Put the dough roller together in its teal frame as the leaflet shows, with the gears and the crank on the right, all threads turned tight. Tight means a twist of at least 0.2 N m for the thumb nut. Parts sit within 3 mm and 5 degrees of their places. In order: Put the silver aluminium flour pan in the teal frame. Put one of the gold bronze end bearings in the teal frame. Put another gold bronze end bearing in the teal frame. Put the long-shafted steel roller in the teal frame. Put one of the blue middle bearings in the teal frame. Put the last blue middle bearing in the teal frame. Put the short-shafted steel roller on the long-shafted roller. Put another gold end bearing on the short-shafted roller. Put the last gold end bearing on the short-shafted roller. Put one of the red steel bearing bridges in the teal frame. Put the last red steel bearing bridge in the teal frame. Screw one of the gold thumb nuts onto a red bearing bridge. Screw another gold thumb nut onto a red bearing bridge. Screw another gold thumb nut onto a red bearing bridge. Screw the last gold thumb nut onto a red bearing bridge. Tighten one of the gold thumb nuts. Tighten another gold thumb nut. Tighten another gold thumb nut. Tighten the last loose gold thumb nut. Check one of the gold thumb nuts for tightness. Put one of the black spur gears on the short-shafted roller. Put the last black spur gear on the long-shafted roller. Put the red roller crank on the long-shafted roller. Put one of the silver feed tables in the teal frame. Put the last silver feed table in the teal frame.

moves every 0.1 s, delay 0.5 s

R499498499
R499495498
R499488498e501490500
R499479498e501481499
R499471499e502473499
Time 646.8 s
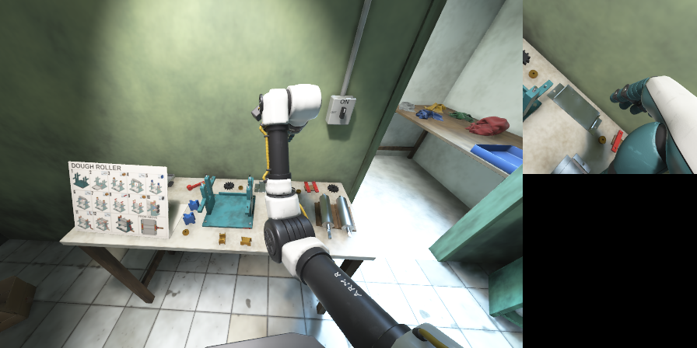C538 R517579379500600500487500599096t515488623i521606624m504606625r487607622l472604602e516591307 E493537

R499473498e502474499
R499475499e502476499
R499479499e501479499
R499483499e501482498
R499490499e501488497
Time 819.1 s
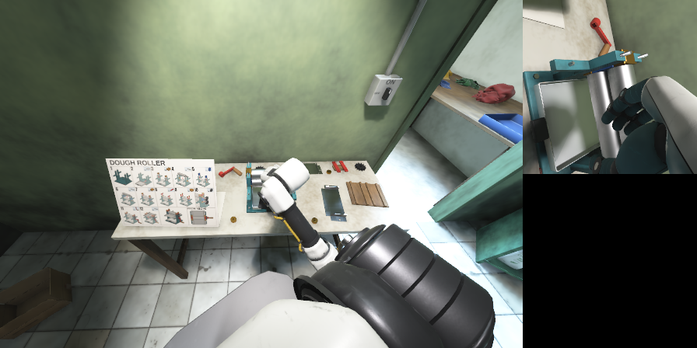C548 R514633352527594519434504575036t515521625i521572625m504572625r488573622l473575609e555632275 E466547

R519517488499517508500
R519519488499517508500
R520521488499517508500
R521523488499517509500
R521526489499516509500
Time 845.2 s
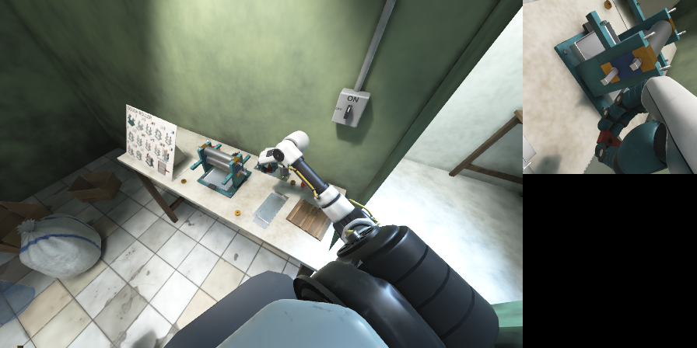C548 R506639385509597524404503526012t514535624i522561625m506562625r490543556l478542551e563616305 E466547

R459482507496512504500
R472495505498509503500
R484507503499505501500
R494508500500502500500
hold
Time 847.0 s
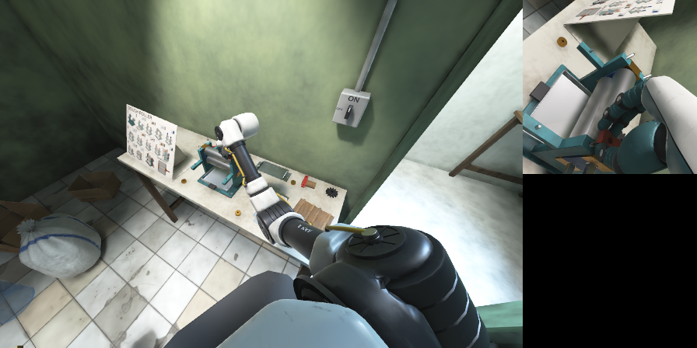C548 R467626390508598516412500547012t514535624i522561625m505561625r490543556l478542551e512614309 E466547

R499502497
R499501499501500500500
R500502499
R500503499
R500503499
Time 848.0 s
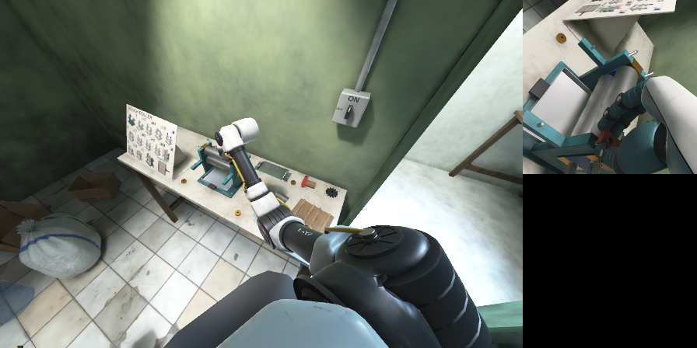C548 R467629390508598519412498548012t514534624i522561625m505561625r490543556l478542551e512616306 E466547

R499502498
R499501499
hold
hold
R500498498
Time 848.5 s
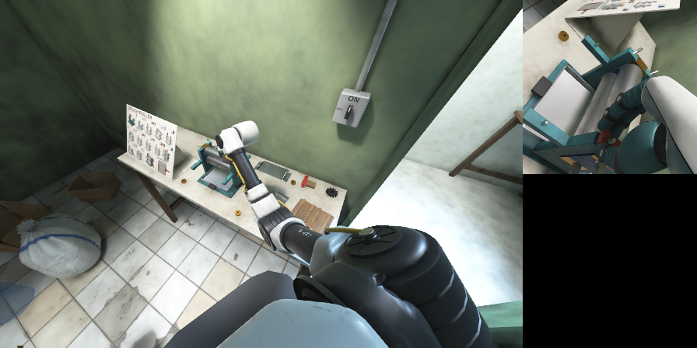C548 R467631390508598519412498548012t514534624i522561625m505561625r490543556l478542551e513617306 E466547

hold
Rt501522491i499487495m501488494
Rt500508498i500495499m500496499
Rt500499500i500501500m500501500
Rt500497500i499504500m499503500
Rt500496500i499506500m499505500
Rt501493500i500507500m500507500r500498503l501498502
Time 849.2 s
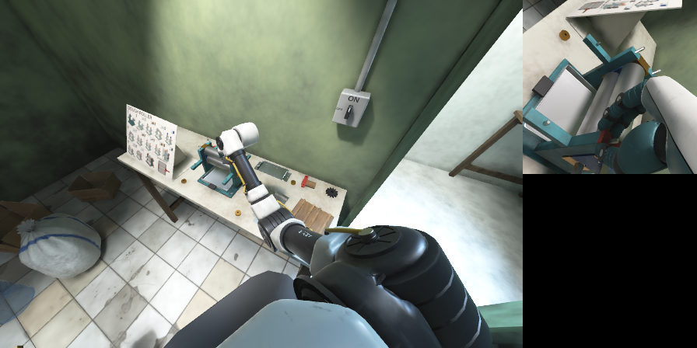C548 R467632390508598519412498548012t514534624i522561625m505561625r490543556l478542551e513618305 E466547

Ri501503500m501504500r500496505l500499502
Rt501497500m502501500r500499505l501498506
Rr500499503l500499503
R500494499i501500500r500500502
R500487499r500500502l501499503
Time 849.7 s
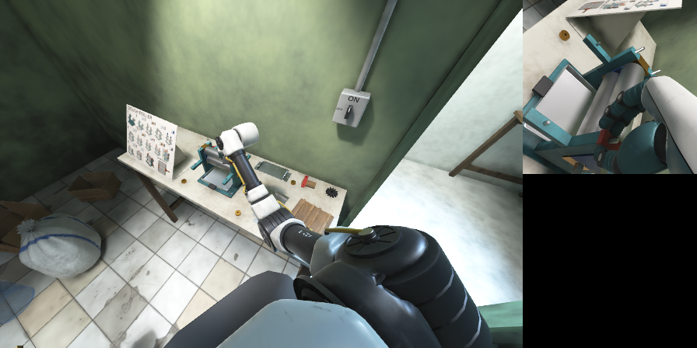C548 R467632390508598519412498548021t514530624i522566625m504565625r490543556l478542551e513618305 E466547

R500476499r500500502l501500504
R499469498r500500502
R499477498r500500502
Rr500500502
R500498498
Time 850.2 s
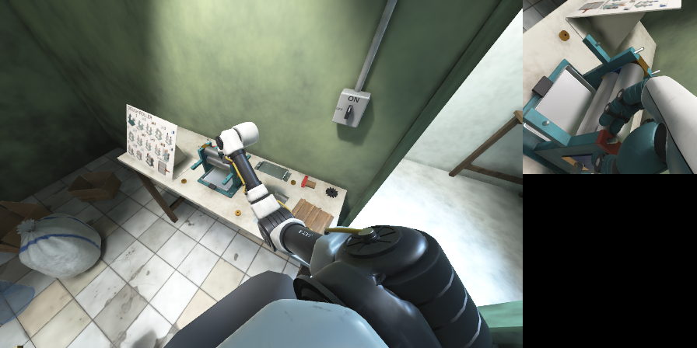C548 R467631390508598519412498548027t515526624i524568625m506568625r490540562l478539556e513618305 E466547

hold
Rr500500501
Rt501499500i500502500
Rt500491501i498511502m499492494
Rt500478502i497524502m499481478
Rt500470500i494531499m499479463
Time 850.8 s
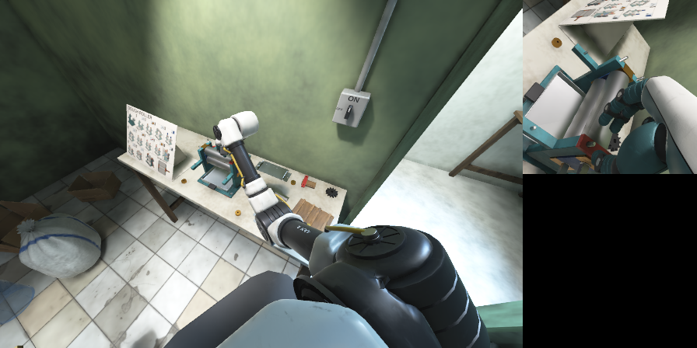C548 R467622390508598519412498548027t515526624i524568625m506568625r490541565l479539560e511615308 E466547

Rt500471498i493524497m500487460
Ri497515497m501495473
Rt500491498i497506498
Rm501499494
Rm500499497
R509504495t500512501i499488501
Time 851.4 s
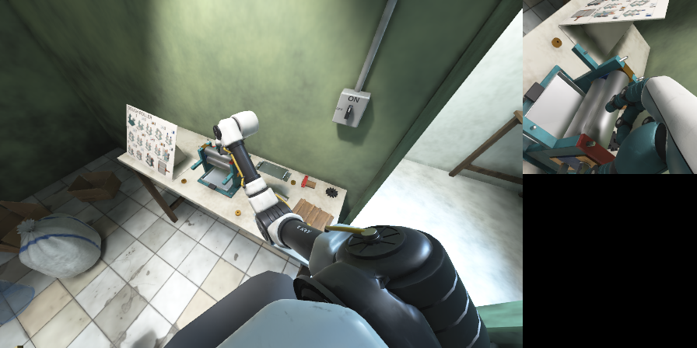C548 R467622390508598519412498548055t515501626i520596627m505547596r490541566l479539560e511615308 E466547

R527516489t500511501i499489501
R542525486501499500500t500513500i499487500
R548527487502498500500t500510495i500488489
R549527490503497500500t500512488i500487487
R549530491503497500500t501512483i502493501
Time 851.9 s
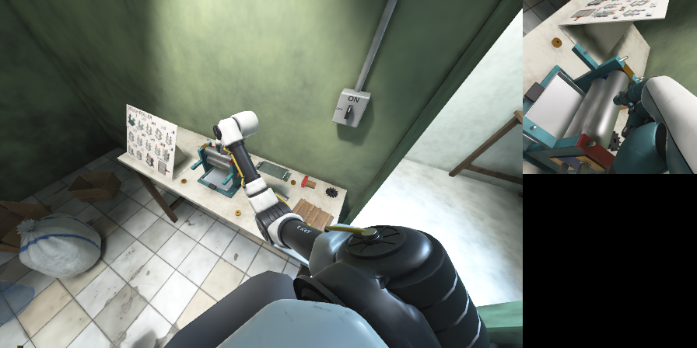C548 R467623390508598519412498548071t515489623i515605624m506544575r490541566l479539560e511615308 E466547

R549528495504496500500t501510487i501507509
R548525498504495500500t501513492
R549525500505495500500t499501501i501492496
R549524503506495501500t499504502i501479491m500500497r500500498l500500498
R551523505505495501500t501501499i500493488m501500500r500499500l500499500
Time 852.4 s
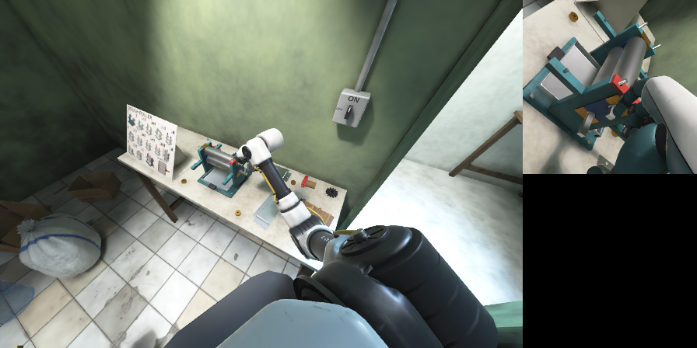C548 R489636385508597523411496545038t515510617i515582615m506544574r490541566l479539560e536623303 E466547

R551522507504495500500t501505497i501495487m500500501
R550521510i501497491r500500501l500500501
R549520513500498500500t500501499i501492495
R549519517496500500500
R549518520492503499500t500501500i500498499m500500499
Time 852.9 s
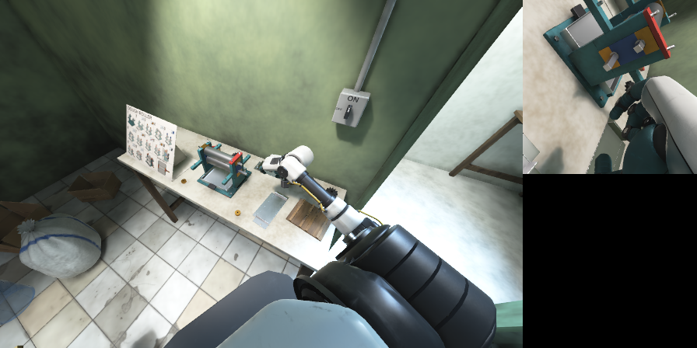C548 R514650386505595532407492537025t515520609i516576618m506544573r490540565l479539559e573617297 E466547

R546515522490505498500t501508498i501493497m500500497r500500498l500500498
R544513523488506498500t500499500i500497500m500500499r499500500l500500499
R535509519490506499500t500498500i500500501m500500501l501500500
R519504510494503500500t500497501r500500501l500500501
R505500501498501499500
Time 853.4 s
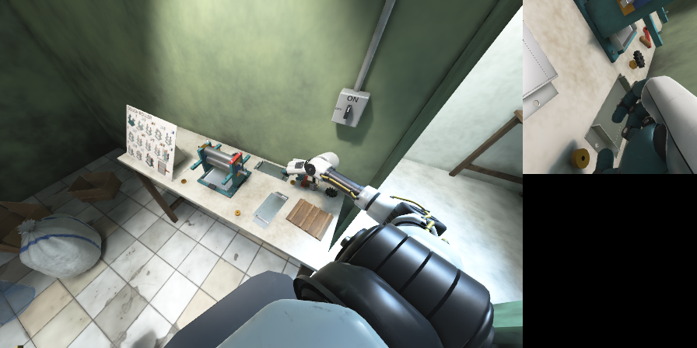C548 R540661393504595531406493534018t517523606i517570607m506544575r490540566l479539560e590600299 E466547

R499498498
hold
R499499499
R499508499
R500519498
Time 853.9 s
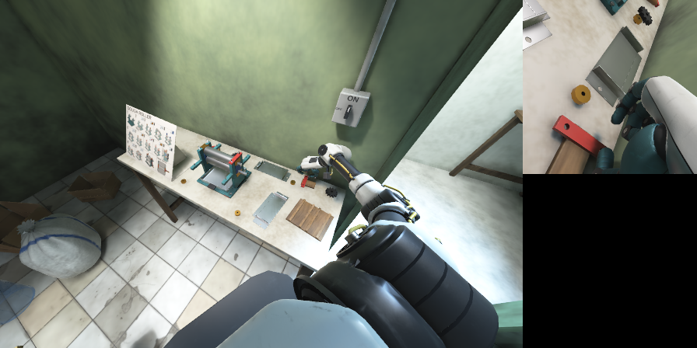C548 R557667401507599516409499541017t517524606i517569607m506543574r490540566l479539559e582600308 E466547

R500524498
R499523498
R499515498
R499506498
hold
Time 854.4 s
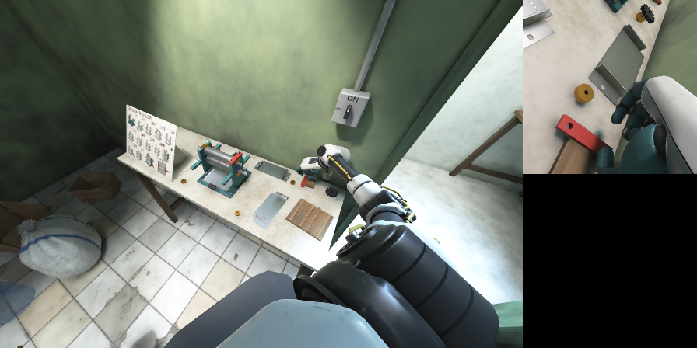C548 R557669402508598516409500542016t517525606i517569607m506544574r490540566l478539560e580601309 E466547

hold
hold
hold
R500498499
R500499499
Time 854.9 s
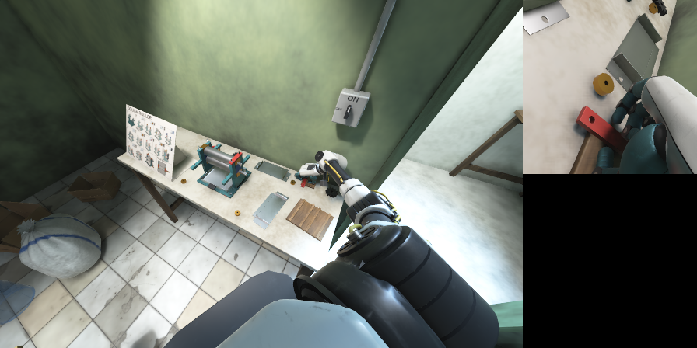C548 R557678401507598516409500542016t517525606i517569607m506544574r490540566l478539560e574605310 E466547

R499499499
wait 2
Rt500503500i500497500
Rt500505500i500495500
hold
Ri501495500
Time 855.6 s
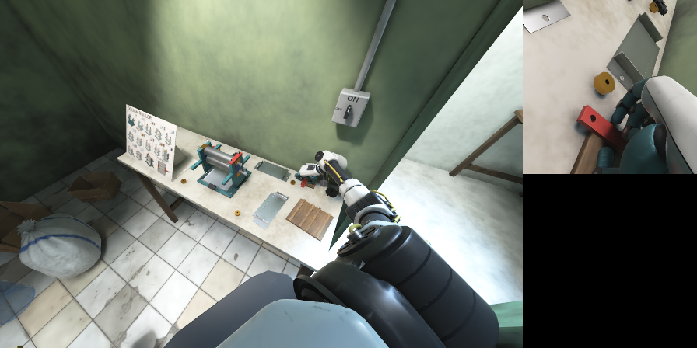C548 R558679401508598516409500542016t517525606i517569607m506544574r490540566l478539560e574605310 E466547

Ri500501500
Rt501501500
Rt500498500i500499500
Rt501501499i501494498m500500498r500500499l501500499
Rt500504498i501491497m500500497r500500497l501500497
Rt501508497i502490496m500500497
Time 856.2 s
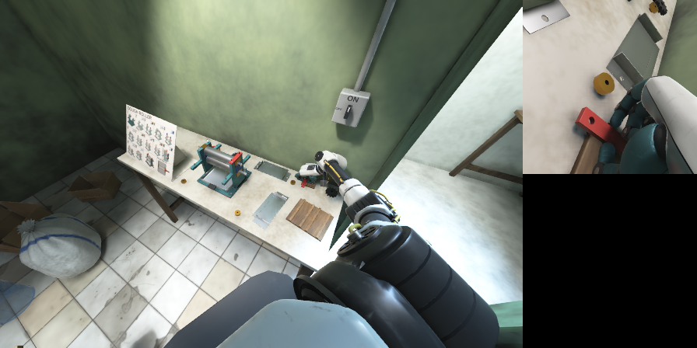C548 R558679401508598516409500542009t517530606i518564608m506543574r490540566l478539560e574605310 E466547

Rt500508497m500500497r500500497
Rt501508497i501492497m500500497r500500497l501500498
R499499499t501508497m500500497l501501498
Rt501509497i501491497m500500497r500500497l501501498
Ri502491496m500500497r500500497l500500498
